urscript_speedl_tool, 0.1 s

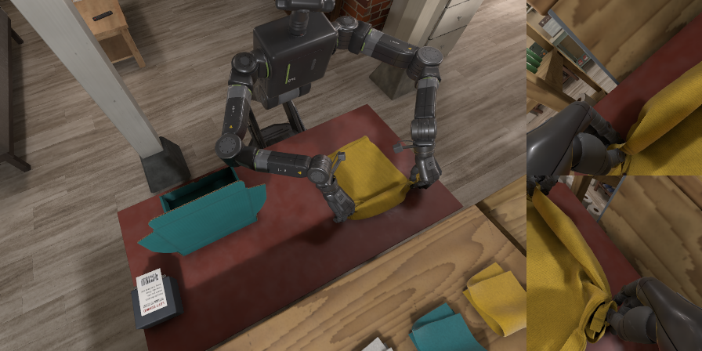R 228 906 347, 0 100 -1, 74 -1 -67, 0, tips 24 57 119, 21 72 125, 6 42 122, -12 55 122, -27 57 110. L 516 905 444, 1 100 -1, -36 1 93, 0, tips 14 -37 125, 22 -50 126, 2 -49 127, -12 -47 122, -27 -49 110. Base. Camera 932, -4 88 48, 100 5 0

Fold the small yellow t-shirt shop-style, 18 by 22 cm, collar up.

speedl(in_tool([0.005, -0.002, 0.000, 0.04, 0.01, 0.00]), a=5) # right
rq_move(255) # right
set_thumb([0.000, 0.000, 0.000]) # right
set_index([0.000, 0.000, 0.000]) # right
set_middle([0.000, 0.000, 0.000]) # right
set_ring([0.000, 0.000, 0.000]) # right
set_little([0.000, 0.000, 0.000]) # right
speedl(in_tool([0.002, 0.002, 0.004, 0.00, 0.00, 0.00]), a=5) # left
rq_move(255) # left
set_thumb([0.000, 0.000, 0.000]) # left
set_index([0.000, 0.000, 0.000]) # left
set_middle([0.000, 0.000, 0.000]) # left
set_ring([0.000, 0.000, 0.000]) # left
set_little([0.000, 0.000, 0.000]) # left
set_base([0.000, 0.000, 0.00])
